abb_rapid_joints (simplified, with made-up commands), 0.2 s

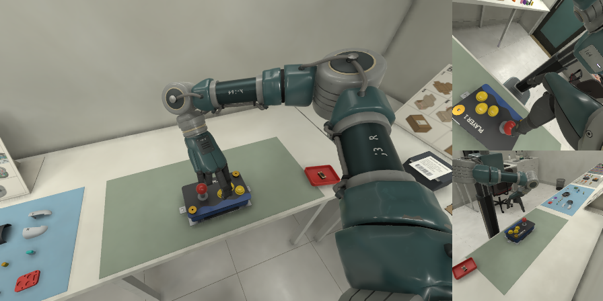R joints 102 32 -109 95 -53 103 47, 432 -109 186, 0 1 -100, -98 -22 0, 96, tips 16 -12 123, 24 106 124, 7 106 125, -10 40 66, -21 40 59. Torso joints 693. Base. Head -20 46. Camera 130 -31 614, 65 -24 -72, -34 -94 0
MoveAbsJ [102.5,32.3,-108.8,94.7,-53.4,102.7,46.7], v10, fine, tool0;
g_MoveTo 96.0;
Set_thumb [15.7,-12.3,123.0];
Set_index [24.2,105.7,124.3];
Set_middle [6.5,106.1,125.3];
Set_ring [-10.0,40.5,66.0];
Set_little [-21.1,39.5,59.0];
Set_torso [693.3];
Set_base [0.0,0.0,0.0];
Set_head [-20.1,45.8];

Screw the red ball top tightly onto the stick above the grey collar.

Stop;
